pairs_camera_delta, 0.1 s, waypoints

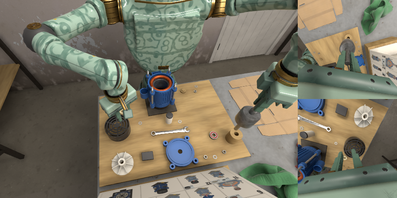R -94 59 581, 2 59 81, -75 54 -37, 27. L 332 19 475, 2 59 81, -34 77 -55, 14. Base. Camera 1483, -2 -59 -81

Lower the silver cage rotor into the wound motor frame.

R: position x=+0 y=-2 z=+0 rotation rx=-0.1 ry=+0.0 rz=+0.0 | L: position x=-53 y=-56 z=-18 rotation rx=+0.0 ry=-0.8 rz=-1.0 grip=-14 | base forward=+0 left=+0 turn_left=+0.0
